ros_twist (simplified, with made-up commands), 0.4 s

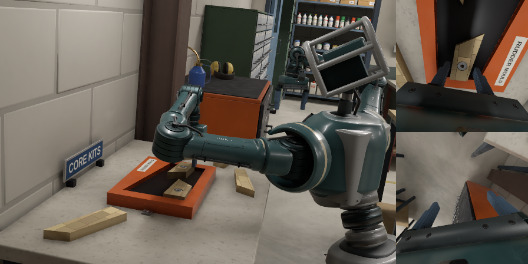R 416 -376 183, 0 0 -100, 47 88 0, 110. L 411 229 61, 0 1 -100, 91 41 0, 54. Base. Camera -512 1267 509, 63 -74 -24, -74 -66 10

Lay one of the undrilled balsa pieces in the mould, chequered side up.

right_twist: {linear: {x: 0.000, y: 0.000, z: 0.000}, angular: {x: 0.00, y: 0.00, z: 0.00}}
right_gripper: {position: 0.110}
left_twist: {linear: {x: -0.027, y: 0.111, z: 0.085}, angular: {x: 0.00, y: 0.00, z: 0.72}}
left_gripper: {position: 0.071}
cmd_vel: {linear: {x: 0.000, y: 0.000}, angular: {z: 0.000}}
